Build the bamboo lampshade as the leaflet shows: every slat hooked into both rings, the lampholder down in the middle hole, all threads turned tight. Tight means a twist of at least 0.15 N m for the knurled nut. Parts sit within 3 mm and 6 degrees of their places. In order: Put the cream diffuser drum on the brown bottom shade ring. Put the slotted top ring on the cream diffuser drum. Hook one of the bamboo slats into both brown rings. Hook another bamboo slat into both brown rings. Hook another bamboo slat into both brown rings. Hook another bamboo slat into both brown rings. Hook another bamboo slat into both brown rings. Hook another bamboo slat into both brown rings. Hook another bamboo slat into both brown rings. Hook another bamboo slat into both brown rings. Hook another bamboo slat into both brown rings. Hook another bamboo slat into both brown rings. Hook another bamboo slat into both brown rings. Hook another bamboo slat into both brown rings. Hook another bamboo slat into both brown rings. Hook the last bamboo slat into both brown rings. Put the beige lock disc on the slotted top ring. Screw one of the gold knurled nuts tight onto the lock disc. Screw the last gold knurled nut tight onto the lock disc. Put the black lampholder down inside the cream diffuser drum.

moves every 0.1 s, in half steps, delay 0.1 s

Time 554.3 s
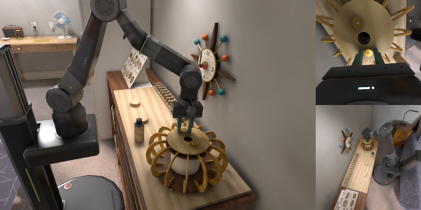C530 R532623410500600500402500481032e461511436

R496498499500396500500
R498498500500396500500
R498498502500396500500
R498498502500396500500
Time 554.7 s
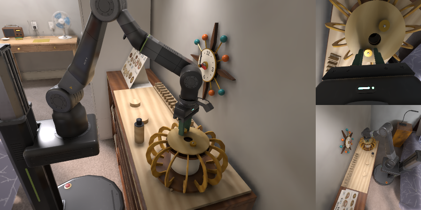C530 R532623410500600500444500417032e461511436

R498498502500396500500
R498498502500396500500
R498498502500396498500
R496498501500396498500
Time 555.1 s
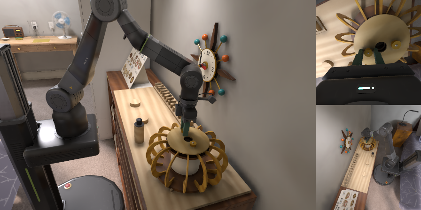C530 R532622410500600500519500402032e461511436

R496498499500396500500
R498498500500396500500
R498500502500396500500
R498498502500394500500
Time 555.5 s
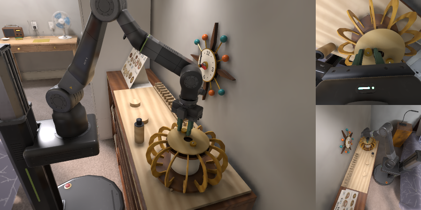C530 R532622410500600500583500444032e461511436

R498498502500394498500
R498498502500396498500
R496498499498396500500
R498498500498396500500
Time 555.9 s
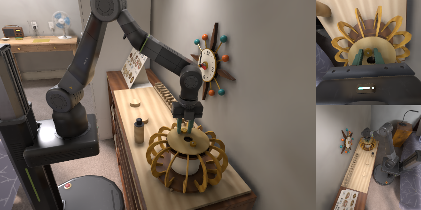C530 R532623410500600500596500529032e461511436

R498498502500404500500
R498498502500440500500
R498498502500478500500
hold
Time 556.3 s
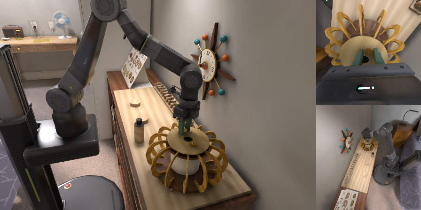C530 R532623410500600500567501575032e461511436

R498498502500500498468
hold
hold
hold
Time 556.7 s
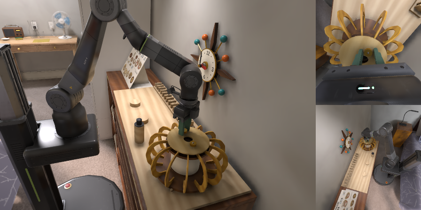C530 R532622410500600500565500576032e460511436

hold
hold
R498498502500508500500
R498498502500544500500
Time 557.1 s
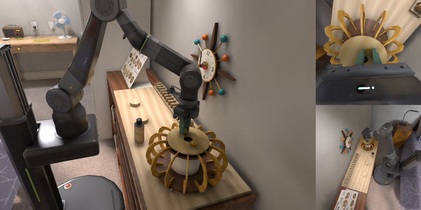C530 R532622410500600500565500576022e460511436

R498500502500582500500
R498500502500600500500
R498500502500604500500
R498500502500604500500
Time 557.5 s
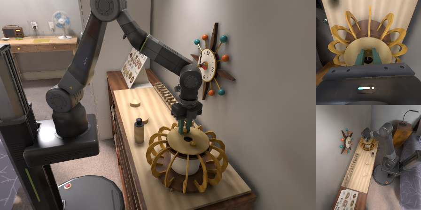C530 R532622410500600500597500525022e461511436

R498500502500604500500
R498500502500604500500
R498500502500606500500
R498500502500606500500
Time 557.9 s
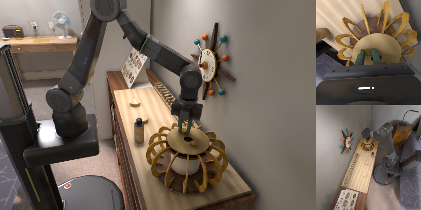C530 R532623410500600500586500449022e461511436

R498500502500604500500
R498500500500604500500
R498500500500604500500
R498500502500604500500
